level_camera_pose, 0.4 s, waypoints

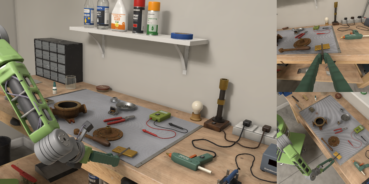R -74 536 909, 43 53 73, 86 0 -51, 7. Camera 549, 2 28 96, 100 -5 0
R482634477543553573586500449007

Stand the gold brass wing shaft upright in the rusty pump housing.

R487613486536570561586500449000
